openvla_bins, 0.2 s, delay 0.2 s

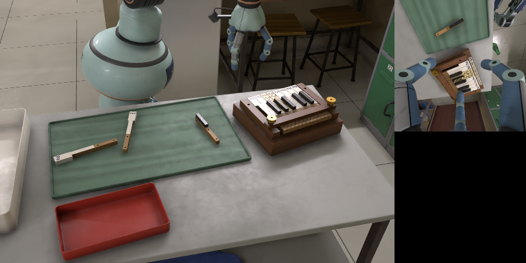R 130 -211 1189, -2 78 63, 47 -55 69, 93, tips 0 -59 147, 45 26 147, -45 26 147. Base. Camera 818, 1 -78 -63

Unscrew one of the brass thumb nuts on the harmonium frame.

139 149 125 128 150 144 111 128 132 128 123 125 121 133 125 121 128 128 128
